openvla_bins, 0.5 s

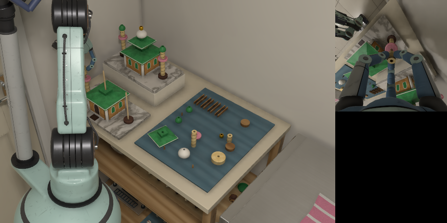R -336 -174 1698, 0 74 67, 35 -63 69, 14, tips 0 -13 146, 13 8 147, -15 9 146. Base. Camera 1180, 0 -74 -67

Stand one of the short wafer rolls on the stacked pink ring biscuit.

128 140 139 128 128 128 1 128 128 128 128 128 128 128 128 128 128 128 128
